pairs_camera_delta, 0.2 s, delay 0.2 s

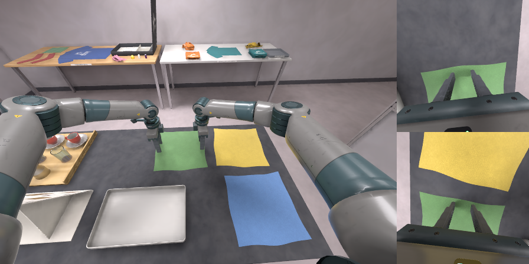R 19 67 843, 0 70 72, 9 71 -70, 49. L -221 81 828, 0 70 72, -9 -72 69, 49. Base. Camera 678, 0 -70 -72

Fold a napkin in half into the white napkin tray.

R: position x=-2 y=+9 z=+9 rotation rx=+0.0 ry=+0.0 rz=+0.0 | L: position x=-1 y=+8 z=+10 | base forward=+0 left=+0 turn_left=+0.0
